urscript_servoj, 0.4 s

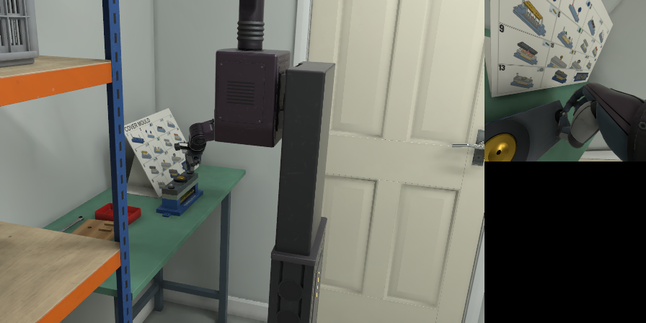R joints -3 62 -21 97 18 -67 89, 391 -457 93, 0 0 -100, 54 -84 0, 3, tips 14 28 89, 16 50 91, 6 38 53, -9 35 47, -18 35 43. Torso joints 812. Base. Camera -247 1107 663, 25 -92 -30, -96 -28 4
servoj([-0.0561, 1.0791, -0.3685, 1.7010, 0.3109, -1.1665, 1.5496])
rq_move(245)
set_thumb([0.014, 0.028, 0.089])
set_index([0.016, 0.050, 0.091])
set_middle([0.006, 0.038, 0.053])
set_ring([-0.009, 0.035, 0.047])
set_little([-0.018, 0.035, 0.043])
set_torso([0.812])
set_base([0.000, 0.000, 0.0000])

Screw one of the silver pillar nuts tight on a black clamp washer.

servoj([-0.0876, 1.3150, -0.5487, 1.6007, 0.6000, -0.4593, 0.9480])
rq_move(221)
set_thumb([0.014, 0.023, 0.089])
set_index([0.016, 0.055, 0.091])
set_middle([0.006, 0.037, 0.056])
set_ring([-0.009, 0.034, 0.049])
set_little([-0.018, 0.034, 0.045])
set_base([0.000, 0.000, 0.0003])
